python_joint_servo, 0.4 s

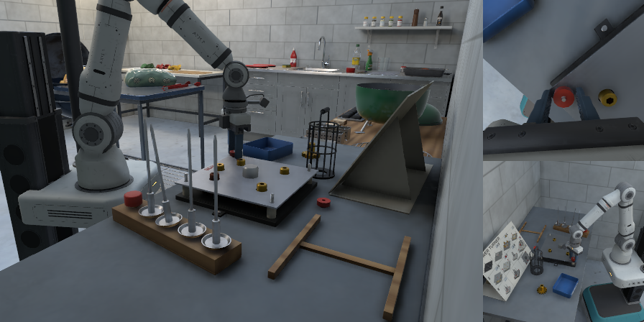R joints -8 9 126 0 46 157, 446 53 49, 0 1 -100, 50 -86 -1, 39. Torso joints 377. Base. Camera 565 -950 356, -9 94 -31, 99 10 1
arm.servo_j([-0.132, 0.155, 2.191, 0.008, 0.799, 2.740])
arm.gripper.move(0.039)
torso.move(0.377)
base.move(0.000, 0.000, 0.000)

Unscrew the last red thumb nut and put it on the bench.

arm.servo_j([-0.137, 0.151, 2.194, 0.000, 0.794, 2.754])
arm.gripper.move(0.000)
